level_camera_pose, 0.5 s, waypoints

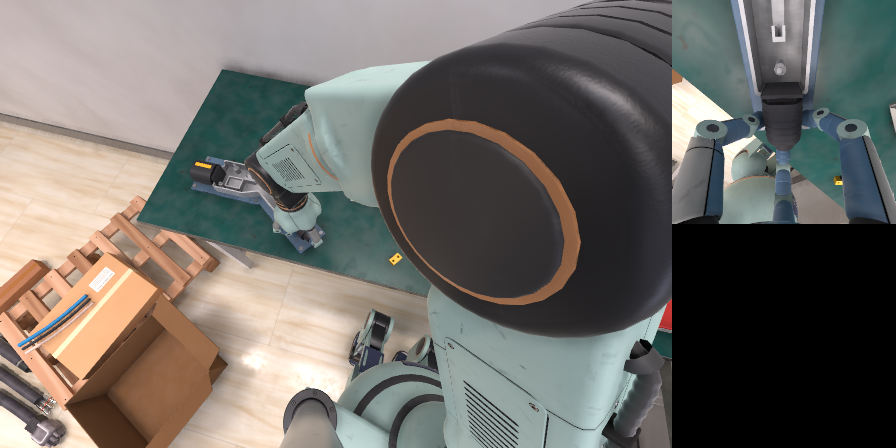R -71 598 214, 7 100 -7, 99 -6 15, 41, tips 0 -29 146, 26 12 146, -24 13 145. Base. Camera 642, 0 93 36, 100 0 0
R482650304507600493599494515041t500500500i500500500m500500500 B500500500

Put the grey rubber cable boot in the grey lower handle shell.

R482650304507600494599494515053t500495500i506504500m494504500
